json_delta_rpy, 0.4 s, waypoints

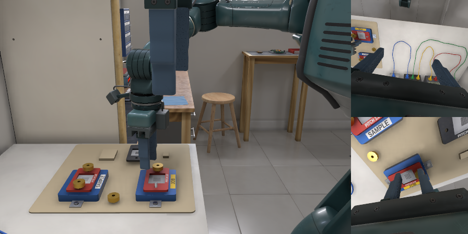R 445 -58 62, 0 1 -100, -11 -99 0, 36. L 349 227 315, 0 0 -100, 0 100 0, 110. Base. Camera 302 564 376, 12 -94 -32, -99 -13 0

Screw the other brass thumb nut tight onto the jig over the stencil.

{"right": {"position": {"x": 11.5, "y": 16.0, "z": 0.2}, "rotation": {"roll": -0.2, "pitch": -0.5, "yaw": 43.7}}, "left": {"position": {"x": -0.2, "y": 0.1, "z": -0.3}}}
